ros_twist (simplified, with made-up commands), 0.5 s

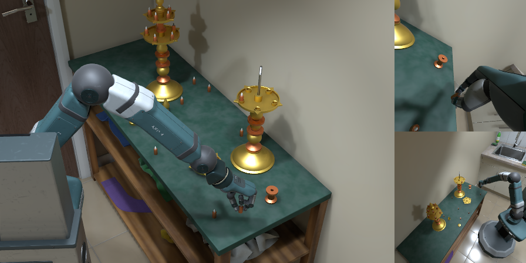R 49 -574 79, 0 0 -100, -5 -100 0, 0, tips 15 35 124, 16 58 125, 7 44 66. Base. Camera -988 -404 1253, 76 -3 -65, -4 -100 0

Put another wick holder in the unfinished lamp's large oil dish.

twist: {linear: {x: 0.126, y: -0.078, z: 0.179}, angular: {x: -0.01, y: 0.01, z: 0.21}}
gripper: {position: 0.000}
thumb: {thumb_x: 0.002, thumb_y: 0.000, thumb_z: 0.000}
index: {index_x: 0.000, index_y: 0.000, index_z: 0.000}
middle: {middle_x: 0.000, middle_y: 0.002, middle_z: -0.004}
cmd_vel: {linear: {x: 0.000, y: 0.000}, angular: {z: 0.000}}
